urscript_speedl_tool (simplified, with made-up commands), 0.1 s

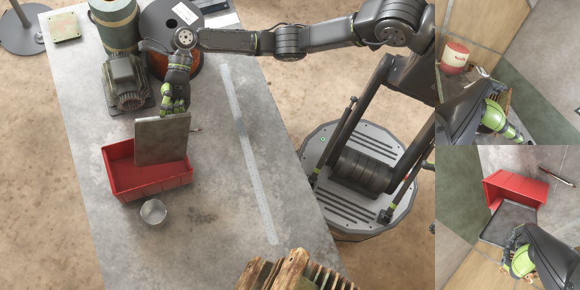R -97 1067 467, -13 -27 -95, -5 96 -27, 0, tips 20 41 107, 21 54 107, 7 45 63, -10 43 56, -22 42 51. L 433 803 208, -95 31 2, 3 4 100, 96, tips 15 12 123, 21 -106 124, 4 -106 125, -13 -107 122, -28 -104 102. Camera 1355, 4 94 35, 100 -4 0

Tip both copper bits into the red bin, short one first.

right: speedl(in_tool([-0.009, -0.014, 0.024, -0.08, -0.02, -0.10]), a=5)
right: rq_move(255)
right: set_thumb([0.000, 0.000, 0.000])
right: set_index([0.000, 0.000, 0.000])
right: set_middle([0.000, 0.000, 0.000])
right: set_ring([0.000, 0.000, 0.000])
right: set_little([0.000, 0.000, 0.000])
left: speedl(in_tool([0.000, 0.000, 0.000, 0.00, 0.00, 0.00]), a=5)
left: rq_move(0)
left: set_thumb([0.000, 0.000, 0.000])
left: set_index([0.000, 0.000, 0.000])
left: set_middle([0.000, 0.000, 0.000])
left: set_ring([0.000, 0.000, 0.000])
left: set_little([0.000, 0.000, 0.000])
